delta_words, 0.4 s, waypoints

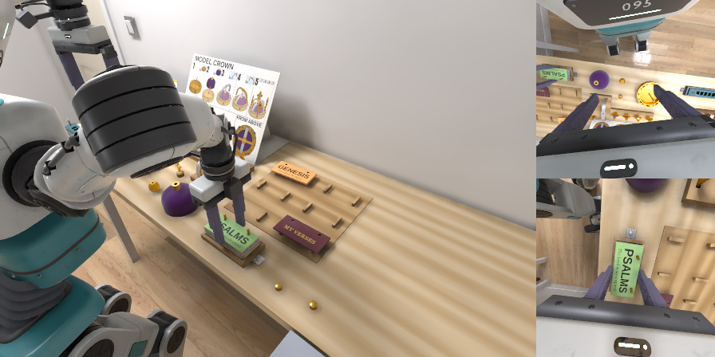R -120 534 513, 0 100 -1, 65 0 76, 57. L -413 283 715, 0 100 0, -91 0 42, 128. Base. Camera 580, -3 60 80, 100 6 0

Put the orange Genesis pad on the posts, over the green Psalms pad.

R up 3 tipaway 0 open 15 L right 0 B500500500
